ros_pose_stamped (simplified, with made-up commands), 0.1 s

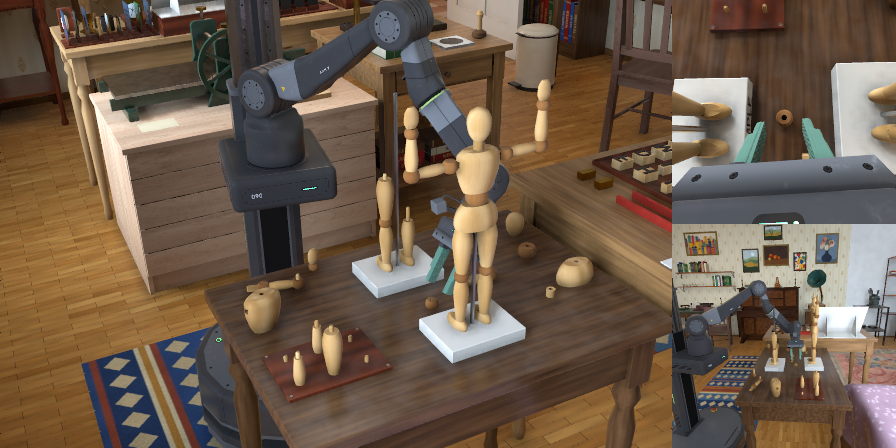R 622 228 792, 13 -48 -86, -96 -26 0, 47. Base. Camera 1894 -256 1638, -87 19 -46, 24 97 -5
pose: {position: {x: 0.6222, y: 0.2280, z: 0.7920}, orientation: {x: 0.767, y: -0.587, z: 0.208, w: 0.157}}
gripper: {position: 0.0468}
base: {forward: 0.0000, left: 0.0000, turn_left: 0.000}

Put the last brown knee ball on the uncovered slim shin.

pose: {position: {x: 0.6243, y: 0.2188, z: 0.7751}, orientation: {x: 0.767, y: -0.587, z: 0.207, w: 0.157}}
base: {forward: 0.0000, left: -0.0002, turn_left: 0.000}
